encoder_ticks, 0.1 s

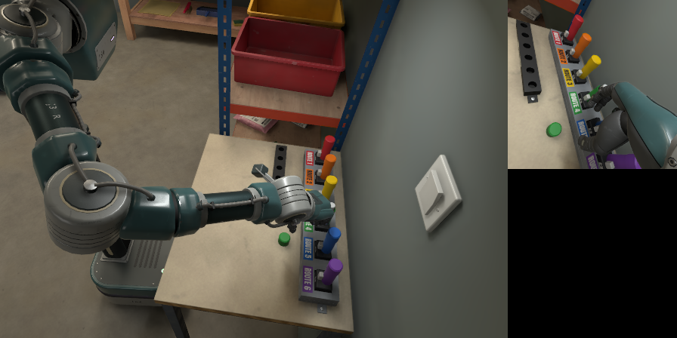R joints 70 59 -89 82 98 -37 -26, 600 -262 130, 0 1 -100, 76 65 1, 52, tips 14 13 124, 24 80 126, 6 80 125, -10 39 65, -22 39 60. Torso joints 816. Base. Camera 443 -678 786, 4 66 -75, 100 2 7
2840,2714,1032,2976,3162,1628,1750,52,14,13,124,24,80,126,6,80,125,-10,39,65,-22,39,60,816,0,0,2048

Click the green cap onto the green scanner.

2762,2695,1056,2941,3246,1639,1563,52,15,13,124,24,80,126,6,80,125,-10,40,65,-21,39,59,815,0,0,2048
